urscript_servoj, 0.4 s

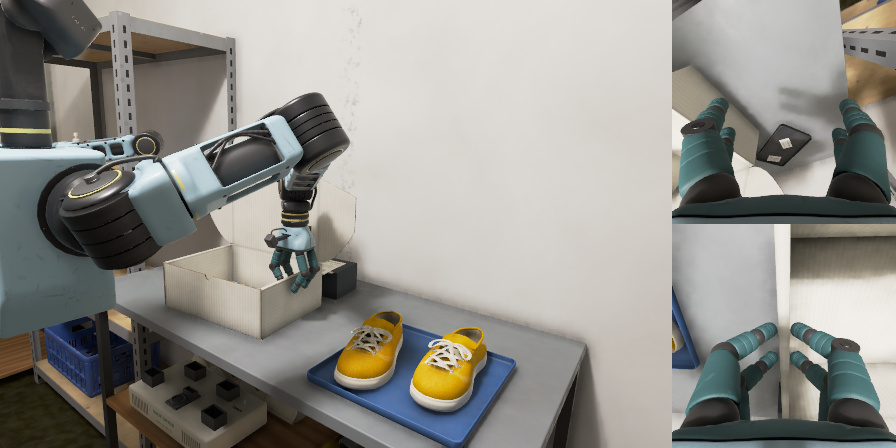R joints 117 21 -127 89 118 -67 -44, 502 -97 92, 0 0 -100, -14 99 0, 13, tips 19 -15 131, 19 15 131, -19 15 131, -19 -15 131. L joints 96 79 -84 118 90 -94 -73, 432 335 159, 14 2 -99, 36 93 7, 112, tips 19 66 131, 19 -66 131, -19 -66 131, -19 66 131. Torso joints 607. Base. Camera -147 -751 426, 75 62 -21, 64 -76 3
servoj([2.0453, 0.3709, -2.2095, 1.5608, 2.0566, -1.1655, -0.7677]) # right
rq_move(224) # right
set_thumb([0.019, -0.015, 0.131]) # right
set_index([0.019, 0.015, 0.131]) # right
set_middle([-0.019, 0.015, 0.131]) # right
set_ring([-0.019, -0.015, 0.131]) # right
servoj([1.6703, 1.3733, -1.4713, 2.0561, 1.5781, -1.6397, -1.2664]) # left
rq_move(0) # left
set_thumb([0.019, 0.066, 0.131]) # left
set_index([0.019, -0.066, 0.131]) # left
set_middle([-0.019, -0.066, 0.131]) # left
set_ring([-0.019, 0.066, 0.131]) # left
set_torso([0.607])
set_base([0.000, 0.000, 0.0000])

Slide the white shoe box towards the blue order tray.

servoj([2.0385, 0.4146, -2.1968, 1.5887, 2.0253, -1.1755, -0.7661]) # right
rq_move(255) # right
set_thumb([0.019, -0.008, 0.131]) # right
set_index([0.019, 0.008, 0.131]) # right
set_middle([-0.019, 0.009, 0.131]) # right
set_ring([-0.019, -0.008, 0.131]) # right
servoj([1.6706, 1.3720, -1.4712, 2.0560, 1.5782, -1.6405, -1.2653]) # left
set_base([0.000, 0.000, -0.0001])
